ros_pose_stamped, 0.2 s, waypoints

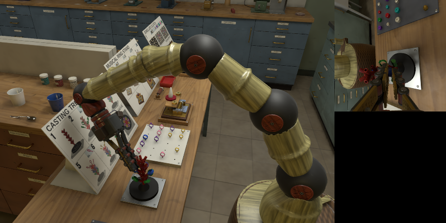R 545 -9 958, -61 25 -75, 78 -1 -63, 7. Base. Camera 281 589 1594, 19 -81 -55, -97 -23 0
pose: {position: {x: 0.5446, y: -0.0086, z: 0.9581}, orientation: {x: -0.695, y: -0.627, z: 0.150, w: 0.317}}
gripper: {position: 0.0071}
base: {forward: 0.0000, left: 0.0000, turn_left: 0.000}

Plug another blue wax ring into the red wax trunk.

pose: {position: {x: 0.5445, y: -0.0091, z: 0.9577}, orientation: {x: -0.695, y: -0.628, z: 0.151, w: 0.317}}
gripper: {position: 0.0226}
base: {forward: -0.0001, left: 0.0000, turn_left: 0.000}
